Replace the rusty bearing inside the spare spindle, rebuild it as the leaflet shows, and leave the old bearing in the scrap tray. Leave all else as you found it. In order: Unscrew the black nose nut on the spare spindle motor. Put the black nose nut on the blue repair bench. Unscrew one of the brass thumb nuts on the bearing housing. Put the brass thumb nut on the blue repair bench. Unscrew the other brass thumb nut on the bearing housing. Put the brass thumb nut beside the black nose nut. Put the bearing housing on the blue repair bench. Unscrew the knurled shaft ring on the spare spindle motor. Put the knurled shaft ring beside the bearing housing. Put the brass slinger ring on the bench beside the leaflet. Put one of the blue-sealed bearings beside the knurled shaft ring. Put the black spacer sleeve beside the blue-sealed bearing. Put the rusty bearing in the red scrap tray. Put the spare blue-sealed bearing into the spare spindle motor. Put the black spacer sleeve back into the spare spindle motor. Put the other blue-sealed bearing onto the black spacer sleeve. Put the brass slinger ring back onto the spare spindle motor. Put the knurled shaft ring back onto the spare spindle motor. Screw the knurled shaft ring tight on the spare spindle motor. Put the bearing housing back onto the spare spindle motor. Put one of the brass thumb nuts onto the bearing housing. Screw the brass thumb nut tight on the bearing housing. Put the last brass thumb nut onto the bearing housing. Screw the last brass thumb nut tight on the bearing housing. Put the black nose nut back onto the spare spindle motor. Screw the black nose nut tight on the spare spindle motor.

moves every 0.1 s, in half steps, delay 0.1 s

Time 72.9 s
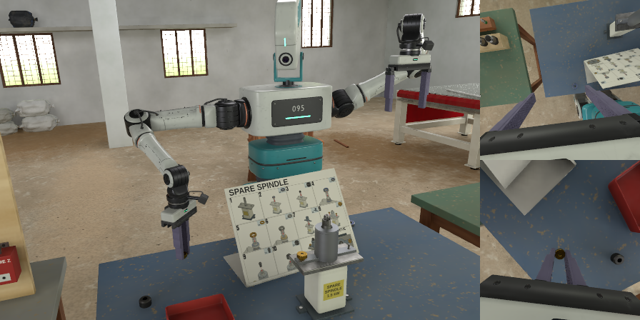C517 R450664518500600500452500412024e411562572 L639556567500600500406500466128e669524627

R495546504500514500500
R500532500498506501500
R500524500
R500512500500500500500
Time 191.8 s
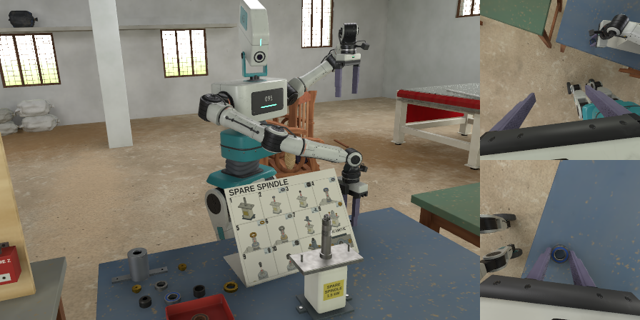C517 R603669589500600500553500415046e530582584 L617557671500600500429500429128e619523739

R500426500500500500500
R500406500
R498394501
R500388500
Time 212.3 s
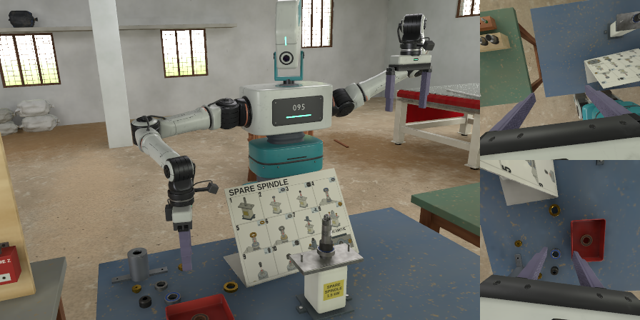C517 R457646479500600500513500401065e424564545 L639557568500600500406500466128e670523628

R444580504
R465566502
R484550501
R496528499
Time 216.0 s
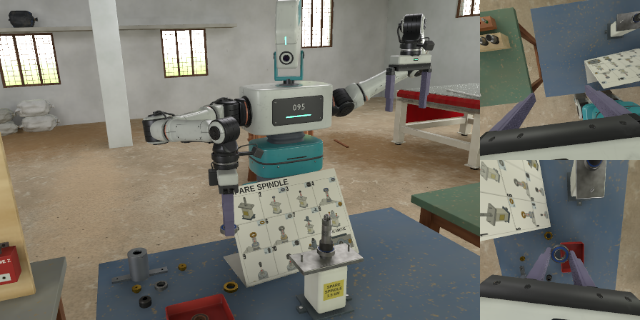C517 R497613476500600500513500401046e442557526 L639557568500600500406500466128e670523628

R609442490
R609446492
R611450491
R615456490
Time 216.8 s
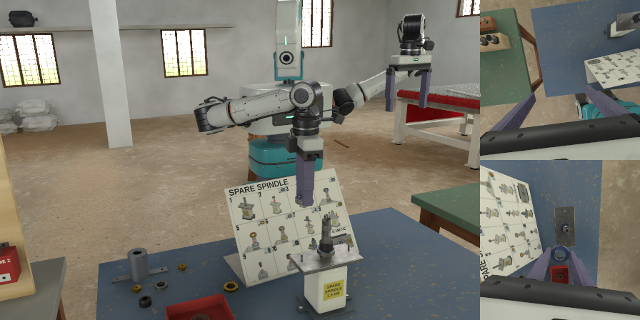C517 R546596472500600501513501401046e486547513 L640557568500600500406500466128e670523628

R561530494
R532538495
R512534498
R502520499
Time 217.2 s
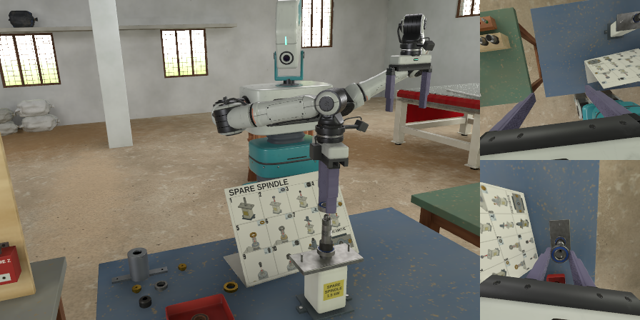C517 R555603472500600500513500401046e494550513 L639557568500600500406500466128e670523628

hold
hold
hold
R499510498
R499520498
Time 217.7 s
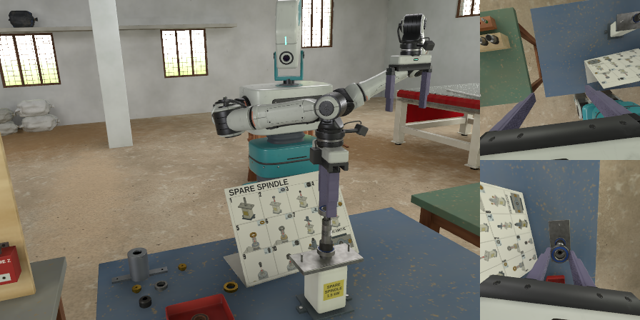C517 R555604472500600500513500401046e493551513 L639557568500600500406500466128e670523628

R498524501
R500524500
R500530500
R500538500
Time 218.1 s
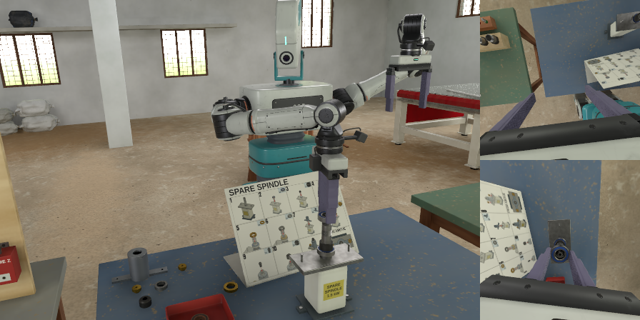C517 R555609471500600500513500401046e493554512 L639557568500600500406500466128e670523628

R500544500
R500548500
R500542500
R500534500
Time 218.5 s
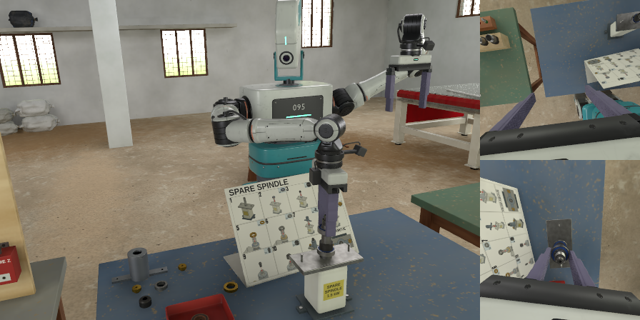C517 R555619471500600500513500401046e492558512 L639557568500600500406500466128e670523628

R500524500
R500516500
R500508500
hold
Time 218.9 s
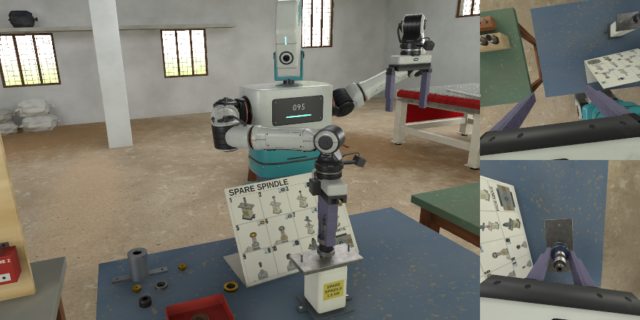C517 R555624471500600500513500401046e492560512 L639557568500600500406500466128e670523628

hold
R500504500500500500515
hold
hold
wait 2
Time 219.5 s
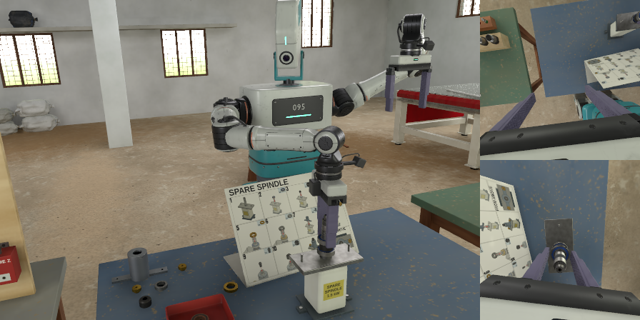C517 R555624471500600500513500401061e492561512 L639557568500600500406500466128e670523628

hold
R500496500
R500482500
R500464500
R500440500
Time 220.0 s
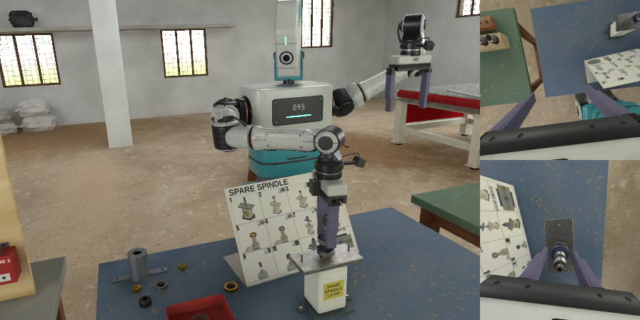C517 R555622471500600500513500401061e492559512 L639557568500600500406500466128e670523628

R500422500
R500416500
R497418503500498500500
R479430507500496500500
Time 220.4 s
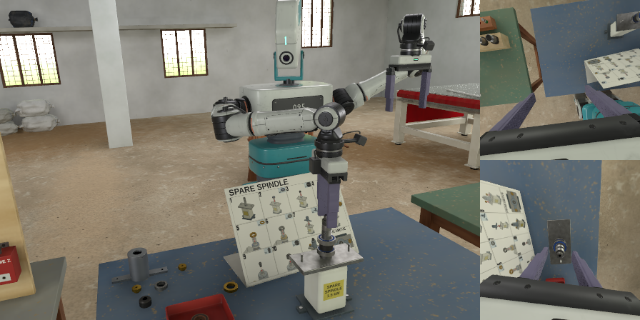C517 R554605471500600500513500401061e493550513 L639557568500600500406500466128e670523628

R458444512500494500500
R427462523501490502500e424480505
R402480529501488502500e396478510
R389502534502488499500e381494518
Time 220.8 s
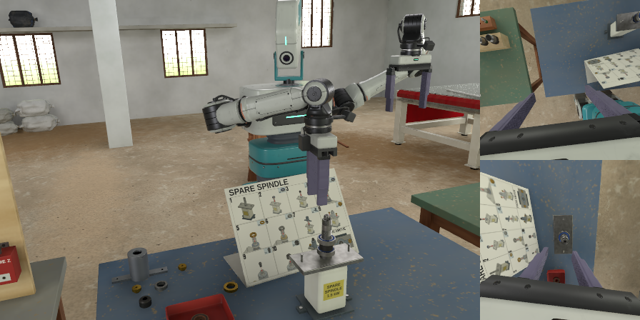C517 R543594475500600499519499402061e477545514 L640557568500600500406500466128e670523628

R386522537502486499500e378512527
R390544536503486501500
R395558534503488501500
R403572531503486501500
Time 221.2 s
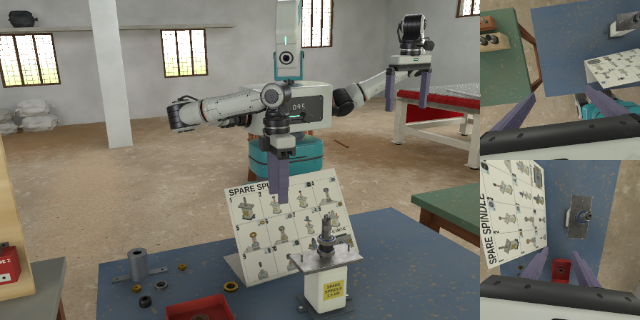C517 R519600483501600499529499404061e452550521 L639557568500600500406500466128e670523628

R412582528503486501500
R424592524503488501500
R433600521501488502500
R445608517500486500500
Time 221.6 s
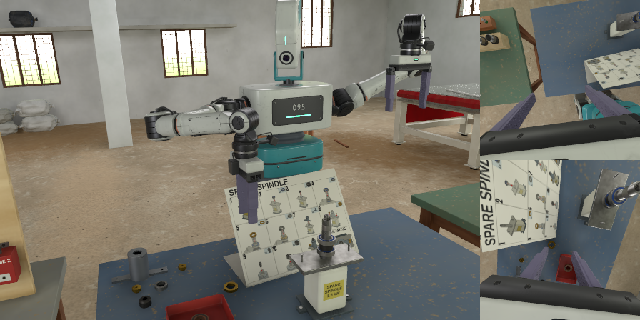C517 R500619488500600500538500407061e436558531 L639557568500600500406500466128e670523628

R456614513500486500500
R465616510500488500500
R475614508500488500500
R485604505500488500500
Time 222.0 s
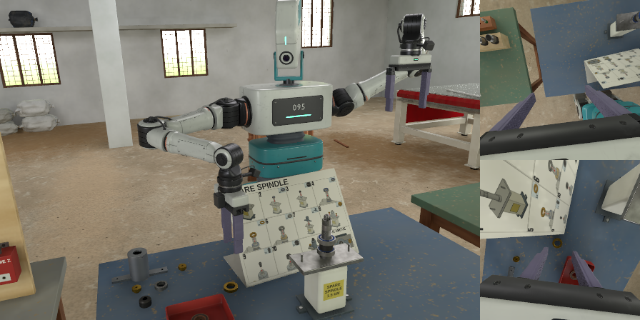C517 R491644491500600500547500412061e432565536 L639557568500600500406500466128e670523628

R492588503500490500500
R496564501498494501500
R500540500498496501500
R500518500
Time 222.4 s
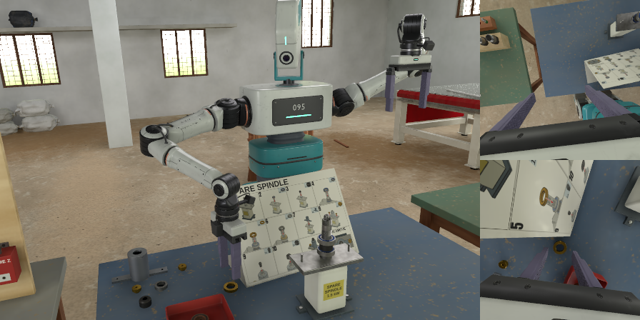C517 R490661492500600500553500415061e433569535 L639557568500600500406500466128e670523628

hold
R500500500
hold
R500502500
R500512500
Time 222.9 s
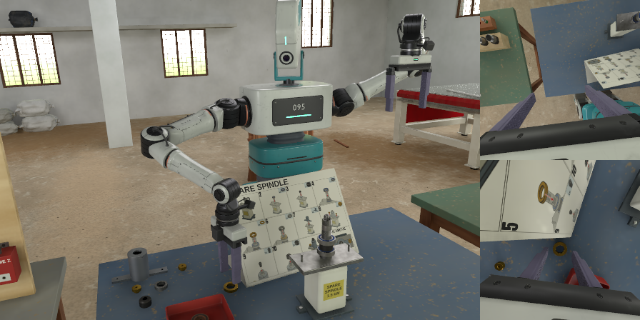C517 R490663492500600500553500415061e434570535 L639557568500600500406500466128e670523628

R500524500
R500532500
R500536500
R500530500
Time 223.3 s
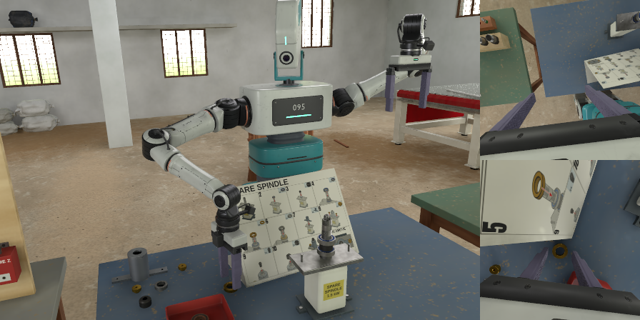C517 R490669492500600500553500415061e435572534 L639557568500600500406500466128e670523628

R500522500
R500512500
R500504500500500500460
R500500500500500500460
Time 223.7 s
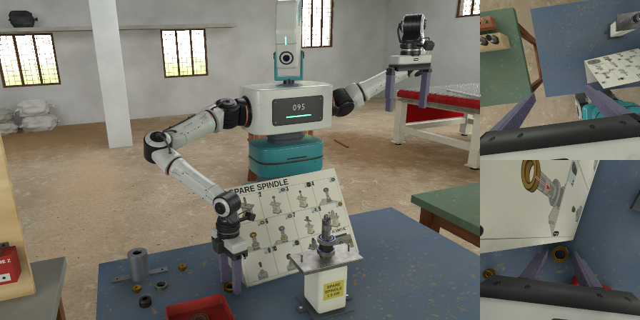C517 R490672492500600500553500415061e436573534 L639557568500600500406500466128e670523628

R500498500500500500460
hold
R500500500500500500460
R500500500500500500490
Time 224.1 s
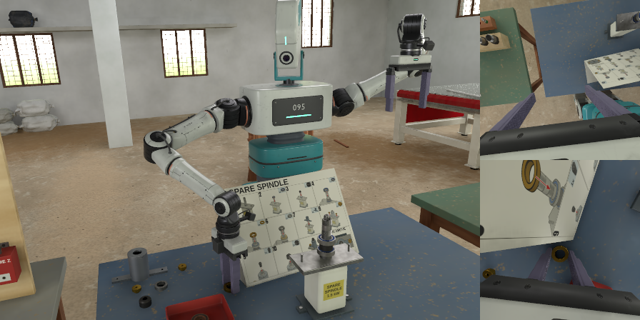C517 R490672492500600500553500415042e436573534 L639557568500600500406500466128e670523628

R500496500500500500490
R500482500500500500490
R501464497
R504442494
R508420491e494472500
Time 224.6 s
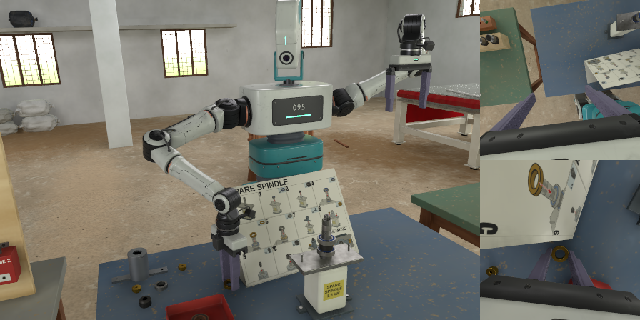C517 R490667492500600500553500415042e434571534 L639557568500600500406500466128e670523628

R518402483e500466494
R529394473e513468483
R540394463
R549398458
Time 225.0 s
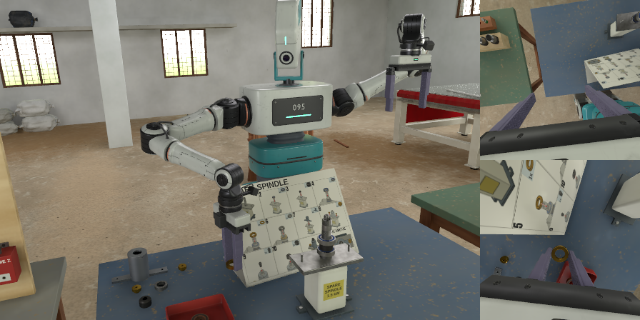C517 R494645487500600500553500415042e437564531 L639557568500600500406500466128e670523628

R558404455
R565408454
R571412454
R578416456
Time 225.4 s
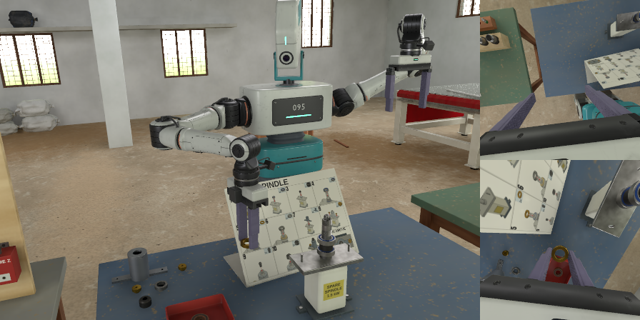C517 R508624477500600500553501415042e450558521 L639557568500600500406500466128e670523628

R583422459
R589426465
R597432473
R602440482
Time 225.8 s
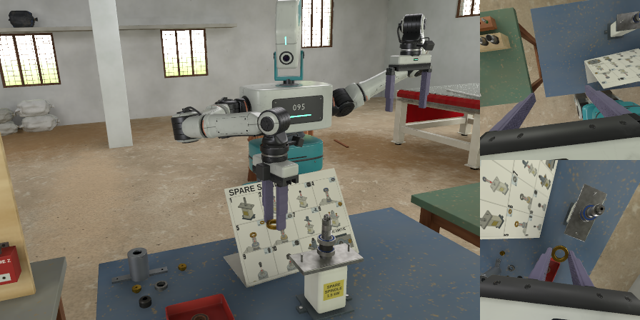C517 R526607469500600501553501415042e472551514 L639557568500600500406500466128e670523628

R604452494
R600468508
R582492516
R560512520
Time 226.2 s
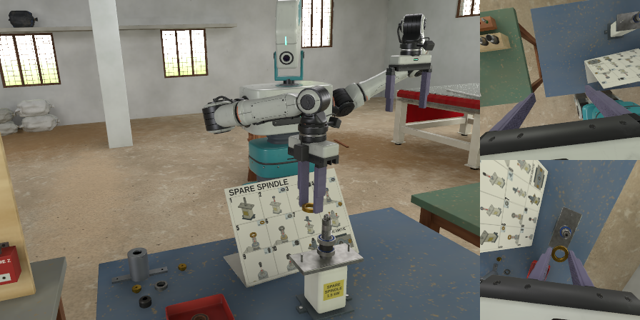C517 R548598469499600500553501415042e492547513 L640557568500600500406500466128e670523628

R532526514499500498500
R513528506
R503518501
hold
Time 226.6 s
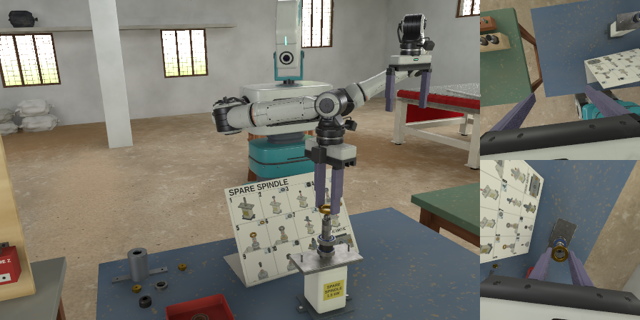C517 R555603471500600500553500415042e494549513 L639557568500600500406500466128e670523628

hold
R500510500
R500522500
R500528500
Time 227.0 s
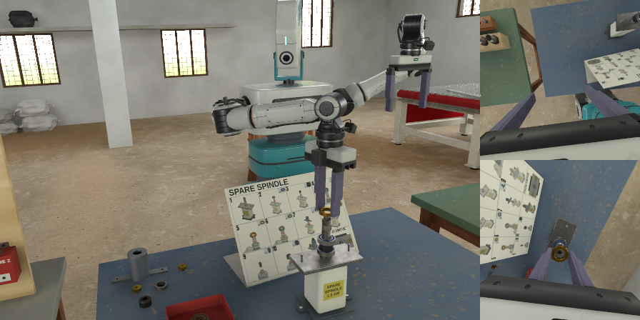C517 R555605471500600500553500415042e493550513 L639557568500600500406500466128e670523628

R500530500
R501538502
R501544502
R500544500
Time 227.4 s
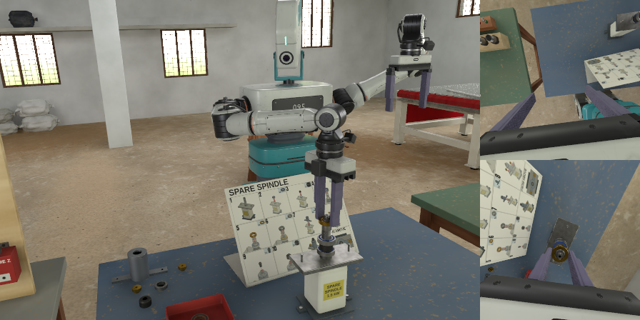C517 R555613471500600500553500415042e492554512 L639557568500600500406500466128e670523628

R500538500
R500530500
R500520500
hold
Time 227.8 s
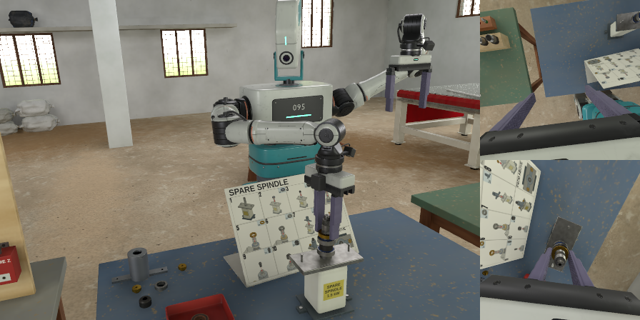C517 R555621471500600500553500415042e492558512 L639557568500600500406500466128e670523628

hold
hold
R500504500500500500515
hold
hold
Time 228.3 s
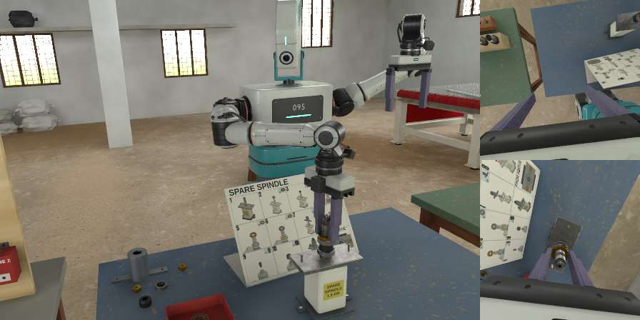C517 R555621471500600500553500415050e492558512 L639557568500600500406500466128e670523628

R500502500
hold
hold
R500490500
R500474500
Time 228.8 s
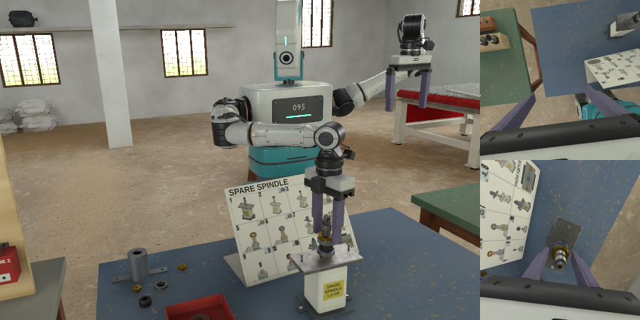C517 R555621471500600500553500415057e492558512 L639557568500600500406500466128e670523628

R500450500
R500426500
R498416501500500500495
R494420502500498500500
